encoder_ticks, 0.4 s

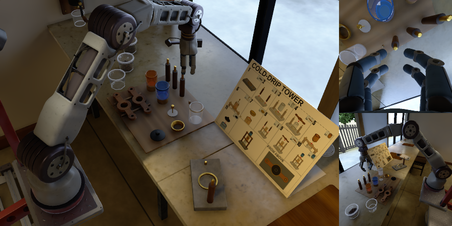R joints -18 42 71 0 67 -43, 952 206 162, 0 0 -100, 49 87 0, 32, tips 18 -24 146, 18 24 146, -18 24 146, -18 -24 146. Torso joints 315. Base. Camera 279 -761 1089, 36 60 -71, 85 -52 0
1845,2526,2857,2046,2811,1559,32,18,-24,146,18,24,146,-18,24,146,-18,-24,146,315,0,0,2048

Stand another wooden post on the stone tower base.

1845,2557,2891,2046,2747,1565,32,18,-24,146,18,24,146,-18,24,146,-18,-24,146,315,0,0,2048
